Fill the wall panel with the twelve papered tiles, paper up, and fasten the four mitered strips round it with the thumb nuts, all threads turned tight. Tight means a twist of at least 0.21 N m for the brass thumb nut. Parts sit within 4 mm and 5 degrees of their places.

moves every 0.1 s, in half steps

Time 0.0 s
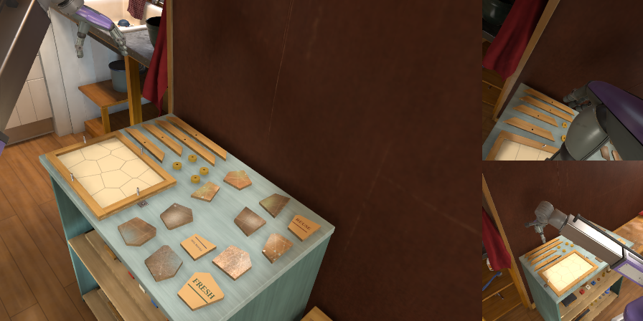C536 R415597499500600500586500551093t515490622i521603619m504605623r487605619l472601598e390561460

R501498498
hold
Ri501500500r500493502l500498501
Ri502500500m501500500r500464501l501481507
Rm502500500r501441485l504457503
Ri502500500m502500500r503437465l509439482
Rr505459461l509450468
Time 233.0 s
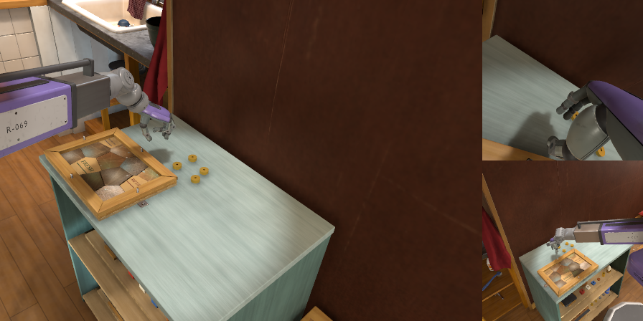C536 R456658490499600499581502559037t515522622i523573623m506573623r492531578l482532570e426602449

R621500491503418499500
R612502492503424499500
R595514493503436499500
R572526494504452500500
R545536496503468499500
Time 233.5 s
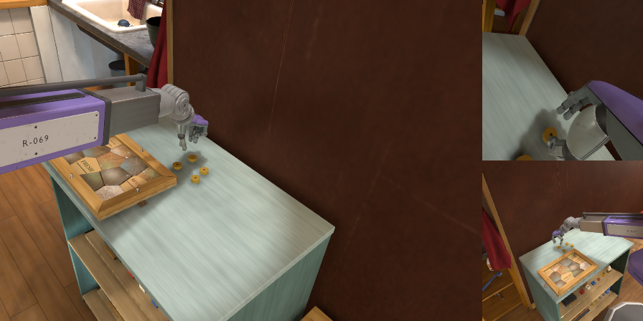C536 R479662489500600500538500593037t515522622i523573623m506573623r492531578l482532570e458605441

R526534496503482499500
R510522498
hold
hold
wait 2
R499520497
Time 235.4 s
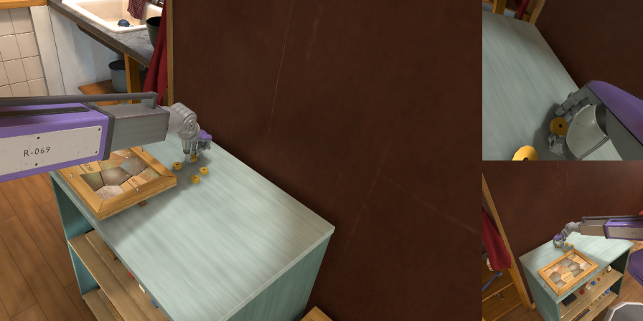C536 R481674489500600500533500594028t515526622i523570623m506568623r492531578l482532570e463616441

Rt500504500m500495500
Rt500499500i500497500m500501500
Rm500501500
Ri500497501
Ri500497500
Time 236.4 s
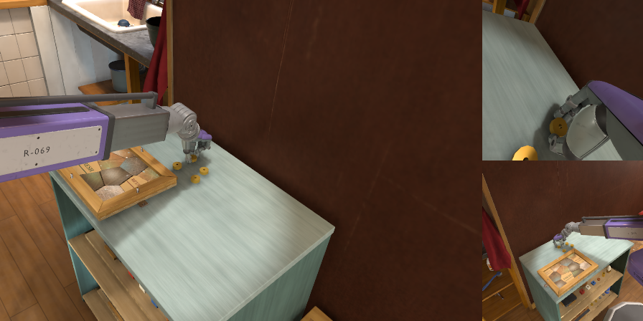C536 R481674489500600500533500594023t515527622i524564623m506566622r492531578l482532570e463616441

Rt501512497i499494499r500499496
Rt501512496i499492498m500495498r500499496l502499496
Rt501512497i499491498m500494498r500499496l501499496
Rr500499496l501499496
Rr500499496l501499496
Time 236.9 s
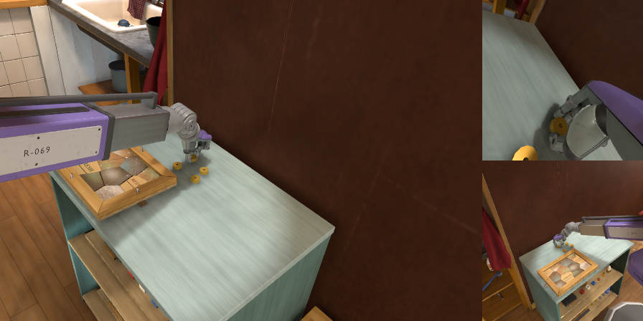C536 R481674489500600500533500594021t515528622i524564623m506565622r492529572l484530562e463616441

Rt502513496r500499496l501500497
R501494498
R499472497500498500500r500499496l500500498
R494448498500494500500
R472428499500472500500r500499496l500501498
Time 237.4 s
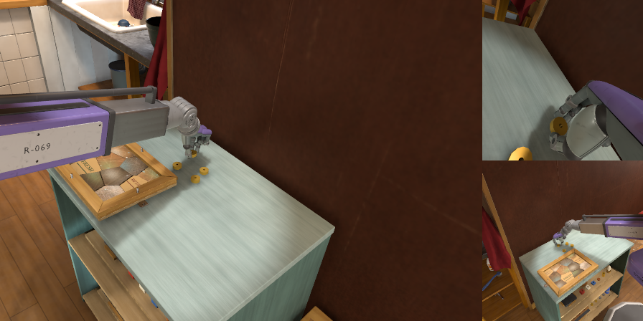C536 R481668489500600499530500595021t515528622i524564623m506565622r492528567l483530558e463612440

R449426502500448500500t502514496
R429442502500428500500t502516495i498490498m500493498r500500497
R420466503501420503500t502518494m499492497
R416484503501414503500i498489497
R416494503501414503500t503518494r499501498
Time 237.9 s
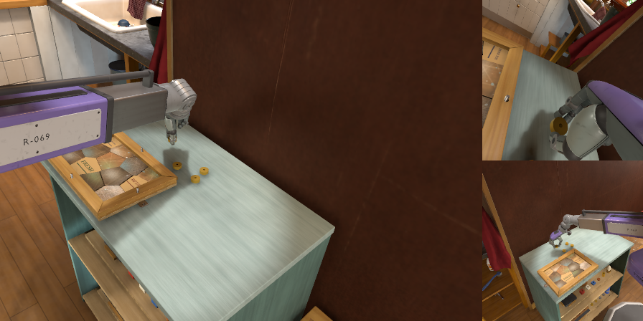C536 R463658490501600500468501595020t515529622i524563623m505564622r492528565l483531557e463602442

R415498505499412502500m500492497
R415498505499412502500
R415498505499412502500
R416498503499414502500
R416498503499414502500
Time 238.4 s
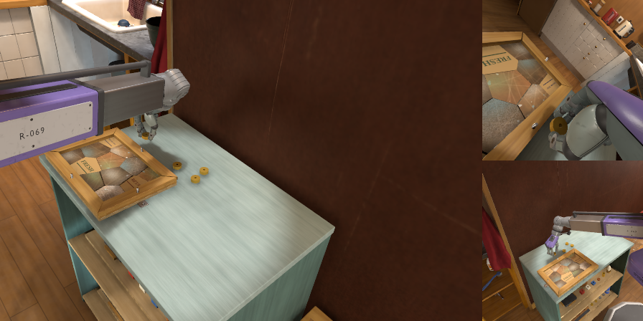C536 R442658491501600500412501548020t516528622i524563623m506564622r492529565l483531557e458603456

R414498502499412502500t501519494
R416500503499414502500
R413500504499412502500
R415498505497414501500
R413498504497412501500
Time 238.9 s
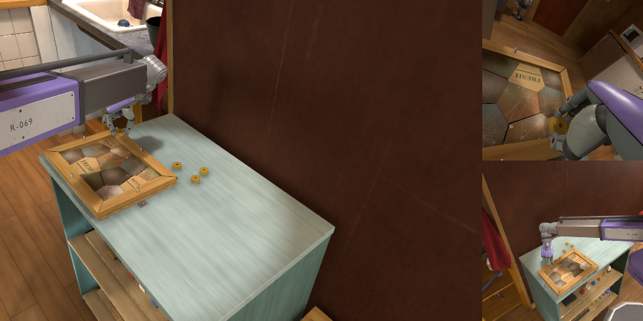C536 R421658492501600500403501477020t516529622i524563623m506564622r492529565l483531557e442603476

R416498503497414501500
R413498504499414502500
R420498505499418502500
R422500504499422502500
R432500501500432500500
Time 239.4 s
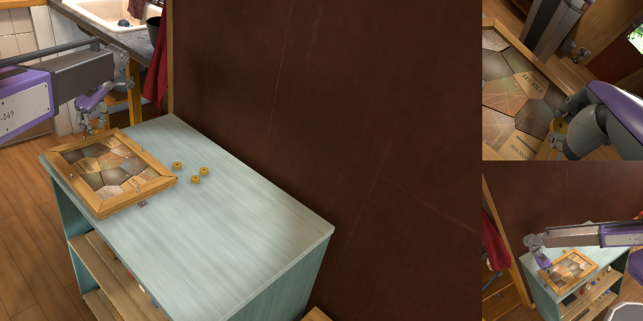C536 R401658493500600500441500419020t516529622i524563623m506564622r492529565l483531557e415603492

R443504502500442500500
R458514502500456500500
R471522501498472499500
R486516498498486499500
R496506498t500512496i498492499m501495499r500500498
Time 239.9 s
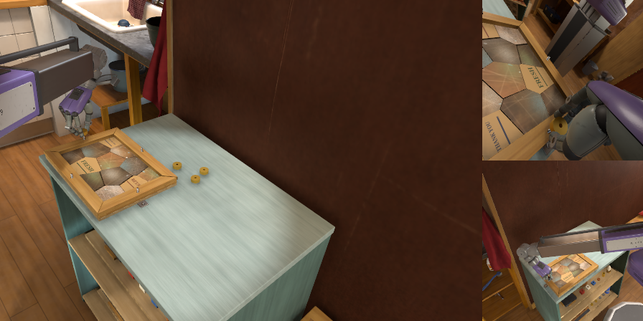C536 R393662494500600499466499406020t516529622i524563623m506564622r492529565l483531557e399607496

hold
hold
Rm500494498
R501500498
R501504498502500501500
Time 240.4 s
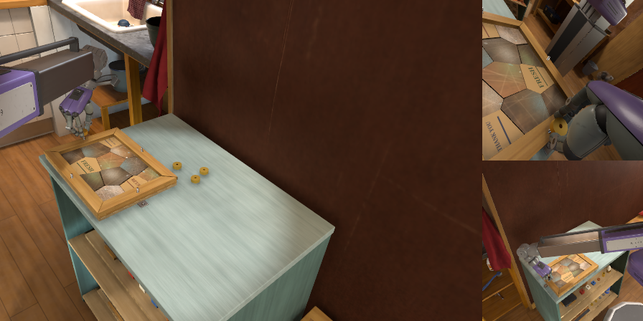C536 R393662494500600499466499406021t514528622i523563623m506565623r492528564l483531557e399607496

R502506496
R502506496
R501504498
R500504500
R500504500
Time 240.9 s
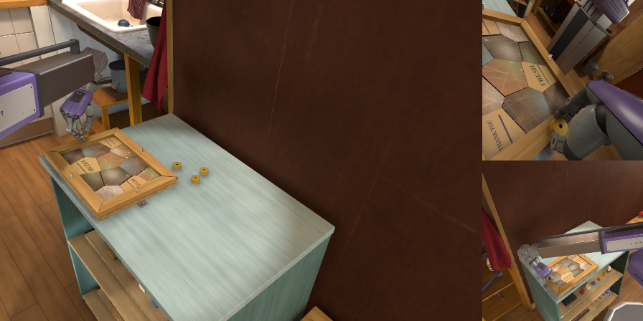C536 R394664494500600500466500406021t514528622i523563623m506565623r492528564l483531557e399608496

R501506498
R501506498t502514496
R501506498
R499504497
Rt502515495
R501498498t503517494i499492498m500494497
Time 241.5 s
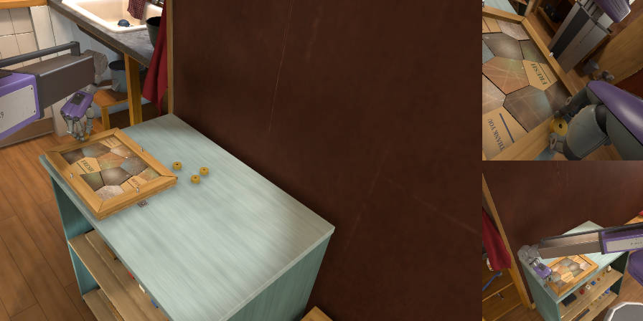C536 R394666494500600500466500406021t515528622i524563623m506564622r492528564l483531557e399610496

Rt503519494i499491498m500493497
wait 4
R499498497500508500500t502518494
R499498497500548500500t502512497i499494499m500496499
R499498497500594500500t502511497i499495499
R499498497500620500500
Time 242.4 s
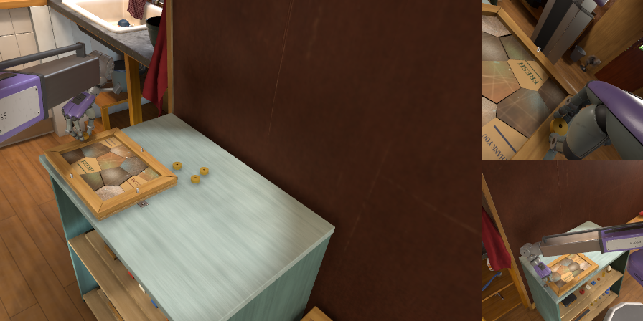C536 R394666493500600500439500421021t515527622i524562623m507565622r492528564l483531557e406610493

R499498497502628501500t503513496
R499500497502628501500i498494499
R499498497502630501500t503514496m499495498
R499498497502628501500t503513496
R499498497502628501500
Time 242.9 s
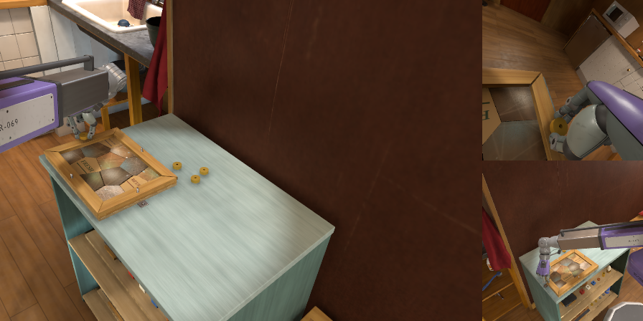C536 R393666494501600499401501517021t514528622i523563623m506564622r492528564l483531557e417609468

R501498498502628501500
R501498498503628499500
R501498498503620499500
R501498498503614499500
R501498498503604499500
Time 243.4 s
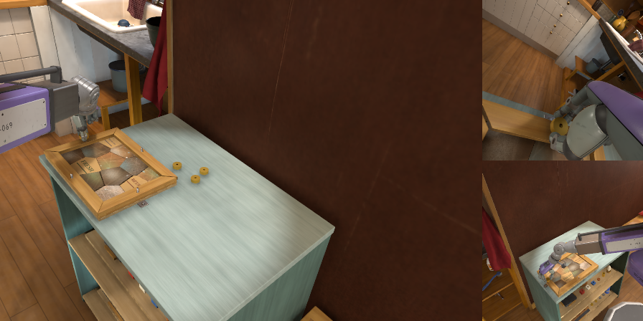C536 R393666494499600499465501594021t515529622i524563623m506565622r492528564l483531557e405608445

R501498498503600499500
R501498498501598498500t503511497
R501498498501600498500
R501498498502606496500
R501498498502616496500
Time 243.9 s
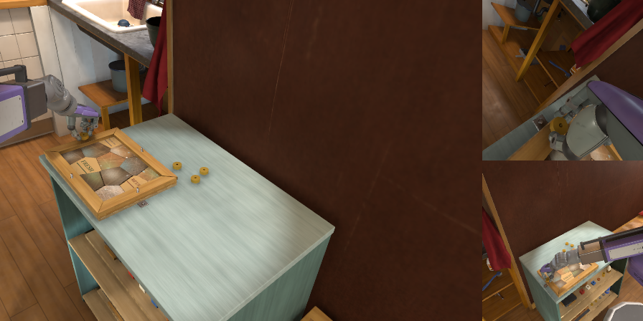C536 R393666494499600500548501588021t516529622i524564623m506565622r492528564l483531557e386608444

R501498498499622497500
R503498499499628497500
R503498499499628497500
R501498498499630497500t500511497i499492498m501495498
R502498496498628499500
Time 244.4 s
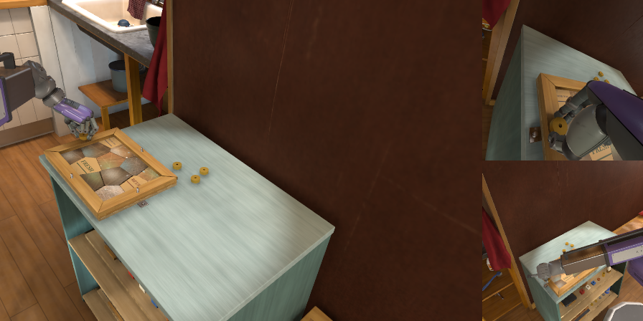C536 R394666494499600501600501500021t517528622i524564623m506564622r492528564l483531557e371609465

R502498496498628499500
R501496498497628501500
R501496498497628501500
R499498497497628501500
R500496496497596501500
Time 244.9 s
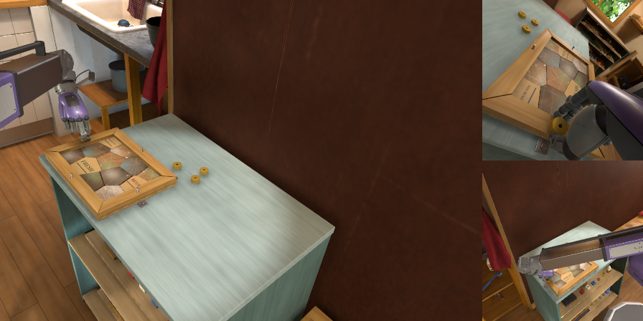C536 R394666494500600501546501411021t515528622i524563623m507565622r492528564l483531557e380610491

R501496498497550501500
hold
hold
Ri498494499m500496499
R499498497t501506498i499497499m500498499r500500499
R497498497500498500500t500499500i501500500m500500499r500500499l500500499
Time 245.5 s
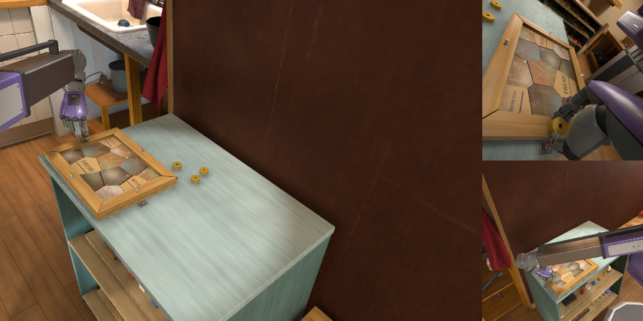C536 R394666494500600500526500403022t515528622i524564623m507565622r492528564l483531557e385610495

Ri501500500m500501500r499500500l499500500
R499496497500490500500i500501500r499500500l500500501
R501496498500448500500t499500500m500502501r500500501l500500501
R501498498500402500500t500499500i499502500m500502500r501500500
R501498498500376500500t500496500i500504500m500504500l501500500
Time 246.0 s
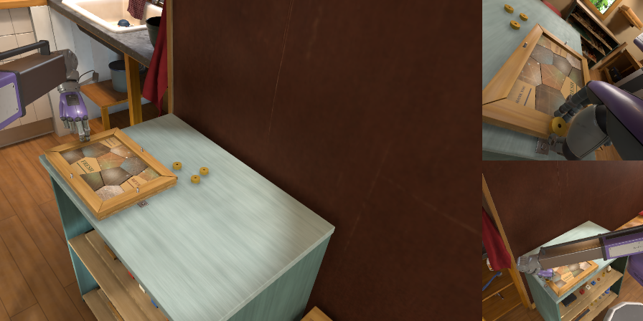C536 R394666494499600500555500417026t515526622i524565623m507567622r492528565l482531557e378610490

R501496498501370498500t500495500r500500499
R501496498501368498500t500497500i500503500r500500501l501500501
R501498498501366498500t500500499i500503500r499500503l500500502
R500498500503366499500t500501500i499502500m500501501r499502509l499500507
R500498500502368501500t500502500l499501510
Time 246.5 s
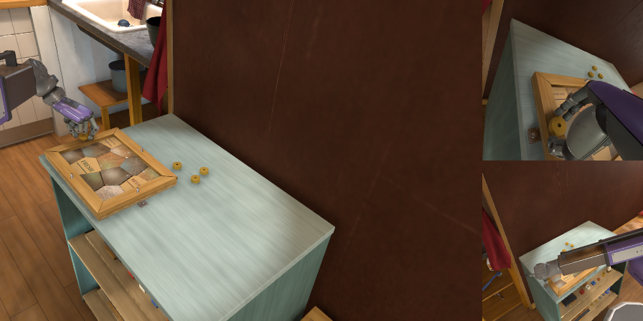C536 R394666494499600499599501513033t515522622i524571623m507570622r492529568l483531559e372609463

R499498497502368501500t500501500m500501500r500501505l500501509
R499498497502370501500i500501500r500501505l500501507
R501496498504378500500l500501502
R503496499504388500500l500501502
R503496497504398502500r500501501l500501502
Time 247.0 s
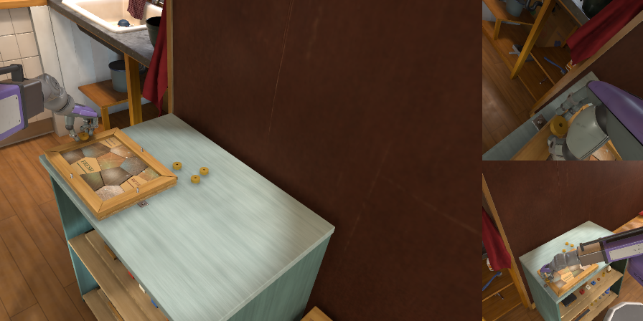C536 R393666494500600499537501593033t515523622i524572623m507571623r492531577l482532568e388608443

R503496499502404501500l500500503
R503496499502404501500l500500502
R503498499501400503500
R503498499501392503500
R500498500501386503500
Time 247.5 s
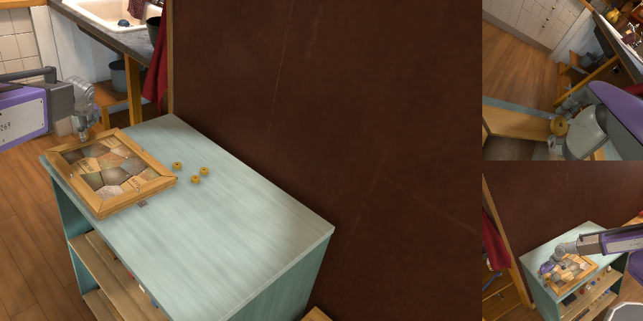C536 R393666494501600499456501590033t515523622i524572623m507571623r492531578l482532570e406608446

R500498500501376503500
R500496500498370504500
R502496501498368504500
R503496499498368504500
R503498499499368502500
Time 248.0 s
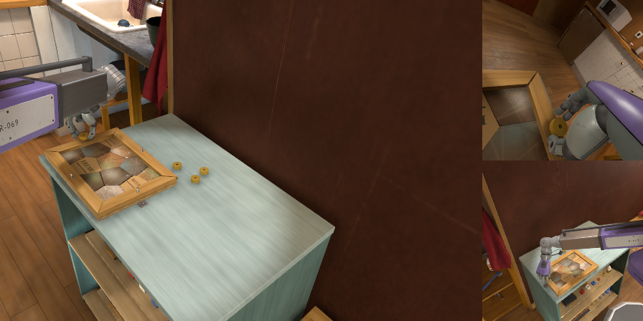C536 R393666494501600501400500503033t515523622i524572623m507571623r492531578l482532570e417609472

R501498498497368501500
R501498498498366499500
R501496498498368499500
R501496498498368499500
R500496500496386498500
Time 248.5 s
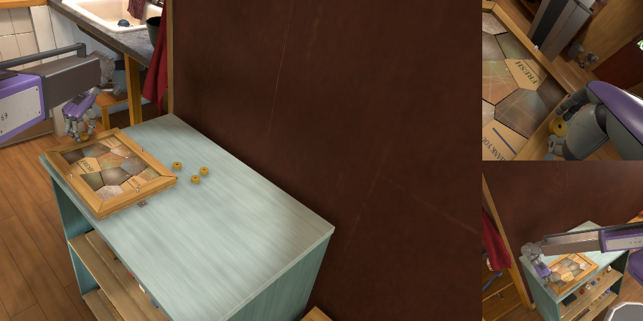C536 R393666493500600501454501411033t515523622i524572623m507571623r492531578l482532570e402609494

R500496500496432498500
hold
hold
hold
Rt500503500i500496500m500498500
R501500498500502500500t500505500i500494500m500496500
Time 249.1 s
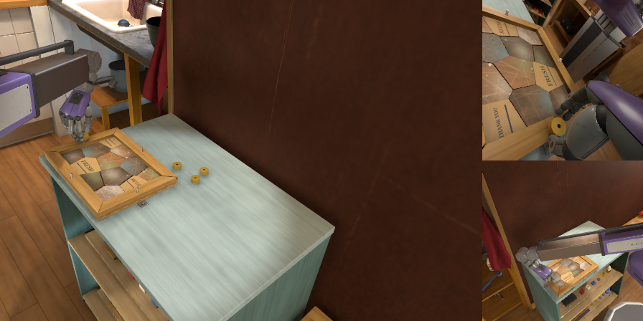C536 R393665494500600500482500402032t515524622i524571623m507571623r492531578l482532570e395610497

Ri500494500
R501498498500502500500t500499500i500494500m500496500
R501498498500502500500i500494499m500496500
R499498497500512500500i500494499m500496500
R499498497502552501500i500499500m500496500
